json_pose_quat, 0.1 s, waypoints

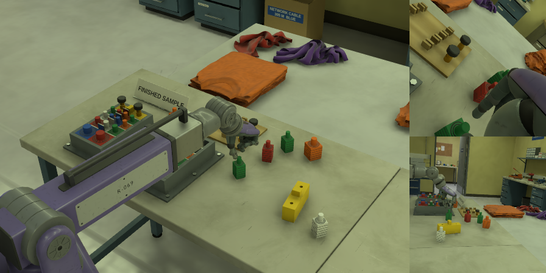R 683 212 94, -1 0 -100, 92 39 -1, 8, tips 15 28 122, 16 66 123, 6 36 87, -9 31 78, -18 32 70. Base. Camera -58 -935 1115, 39 72 -58, 87 -50 -3
{"arm": {"position": [0.683, 0.212, 0.094], "rotation": [0.002, -0.550, -0.835, 0.002], "gripper": 0.008, "thumb": [0.015, 0.028, 0.122], "index": [0.016, 0.066, 0.123], "middle": [0.006, 0.036, 0.087], "ring": [-0.009, 0.031, 0.078], "little": [-0.018, 0.032, 0.070]}, "base": [0.000, 0.000, 0.000]}

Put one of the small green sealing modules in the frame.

{"arm": {"position": [0.682, 0.213, 0.095], "rotation": [0.002, -0.555, -0.832, -0.001], "thumb": [0.015, 0.029, 0.122], "middle": [0.006, 0.037, 0.087], "ring": [-0.009, 0.031, 0.077], "little": [-0.018, 0.033, 0.071]}}
